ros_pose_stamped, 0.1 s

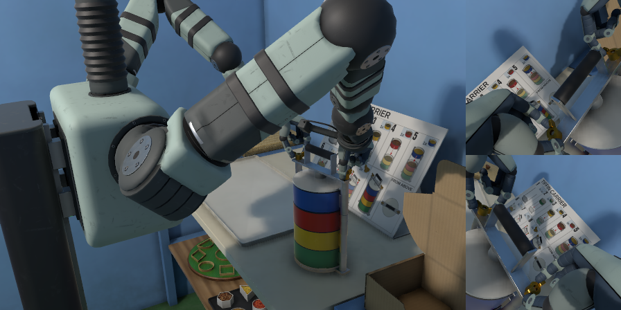R 498 -55 251, -4 24 -97, 86 50 9, 9, tips 13 24 104, 13 55 105, 5 37 62, -8 34 56. L 477 94 252, 3 -23 -97, -99 13 -6, 9, tips 12 -24 104, 12 -55 106, 6 -36 63, -8 -34 56. Base. Camera -81 -778 654, 38 85 -36, 90 -43 -6
right_pose: {position: {x: 0.4979, y: -0.0551, z: 0.2514}, orientation: {x: -0.492, y: -0.862, z: -0.097, w: 0.077}}
right_gripper: {position: 0.0094}
right_thumb: {thumb_x: 0.0126, thumb_y: 0.0239, thumb_z: 0.1043}
right_index: {index_x: 0.0125, index_y: 0.0548, index_z: 0.1051}
right_middle: {middle_x: 0.0055, middle_y: 0.0370, middle_z: 0.0621}
right_ring: {ring_x: -0.0084, ring_y: 0.0336, ring_z: 0.0557}
left_pose: {position: {x: 0.4767, y: 0.0942, z: 0.2521}, orientation: {x: 0.652, y: -0.749, z: 0.099, w: 0.065}}
left_gripper: {position: 0.0086}
left_thumb: {thumb_x: 0.0125, thumb_y: -0.0243, thumb_z: 0.1044}
left_index: {index_x: 0.0125, index_y: -0.0547, index_z: 0.1057}
left_middle: {middle_x: 0.0056, middle_y: -0.0362, middle_z: 0.0629}
left_ring: {ring_x: -0.0082, ring_y: -0.0338, ring_z: 0.0555}
base: {forward: 0.0000, left: 0.0000, turn_left: 0.000}

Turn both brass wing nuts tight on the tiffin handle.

right_pose: {position: {x: 0.4975, y: -0.0540, z: 0.2517}, orientation: {x: -0.652, y: -0.748, z: -0.079, w: 0.095}}
right_gripper: {position: 0.0074}
right_thumb: {thumb_x: 0.0151, thumb_y: 0.0258, thumb_z: 0.1042}
right_index: {index_x: 0.0128, index_y: 0.0539, index_z: 0.1057}
right_middle: {middle_x: 0.0055, middle_y: 0.0369, middle_z: 0.0621}
right_ring: {ring_x: -0.0084, ring_y: 0.0334, ring_z: 0.0558}
left_pose: {position: {x: 0.4771, y: 0.0950, z: 0.2525}, orientation: {x: 0.488, y: -0.864, z: 0.111, w: 0.046}}
left_gripper: {position: 0.0071}
left_thumb: {thumb_x: 0.0105, thumb_y: -0.0253, thumb_z: 0.1044}
left_index: {index_x: 0.0126, index_y: -0.0536, index_z: 0.1055}
left_middle: {middle_x: 0.0055, middle_y: -0.0361, middle_z: 0.0630}
left_ring: {ring_x: -0.0082, ring_y: -0.0337, ring_z: 0.0559}
base: {forward: 0.0002, left: -0.0001, turn_left: 0.000}
